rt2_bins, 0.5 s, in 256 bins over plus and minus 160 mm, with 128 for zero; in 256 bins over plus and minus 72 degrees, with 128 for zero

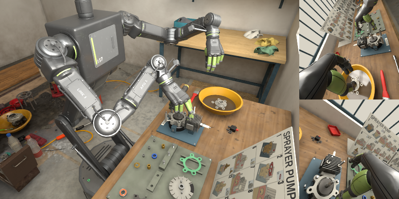R 468 -8 952, 8 1 -100, 96 -28 8, 88, tips 17 -7 125, 21 102 125, 6 90 126, -10 40 66, -21 39 60. L 493 282 1032, 2 -1 -100, -48 87 -2, 26, tips 15 -26 124, 23 -67 125, 6 -67 125, -10 -40 66, -21 -39 60. Base. Camera 662 -599 1476, -40 69 -60, 87 49 -2

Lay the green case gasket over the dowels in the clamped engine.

0 134 122 126 128 129 139 10 127 132 128 129 125 128 128 128 127 128 128 128 128 128 128 128 128 128 128 128 128 186 128 128 128 128 128 128 128 128 128 128 128 128 128 128 128 128 128 128
